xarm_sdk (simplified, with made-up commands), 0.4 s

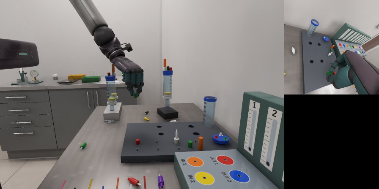R 454 233 158, 5 -2 -100, 89 -45 6, 0, tips 15 36 123, 16 58 125, 7 44 64, -10 41 57, -22 41 52. Base. Camera 594 -337 290, -19 95 -23, 98 19 -3
arm.set_servo_cartesian([454.2, 233.2, 157.5, 176.8, -0.1, 63.0])
arm.set_gripper_position(0)
arm.move_thumb(15.1, 36.4, 123.5)
arm.move_index(15.9, 58.1, 124.6)
arm.move_middle(6.6, 43.7, 64.1)
arm.move_ring(-9.6, 41.1, 57.1)
arm.move_little(-21.5, 40.7, 51.8)
base.move(0.0, 0.0, 0.0)

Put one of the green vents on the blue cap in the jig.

arm.set_servo_cartesian([392.6, 280.3, 244.4, 177.2, 0.2, 66.3])
arm.move_thumb(16.3, 49.3, 118.8)
arm.move_index(17.9, 45.4, 119.7)
arm.move_middle(6.6, 44.2, 62.9)
arm.move_ring(-10.6, 41.9, 56.4)
arm.move_little(-21.5, 41.7, 50.9)
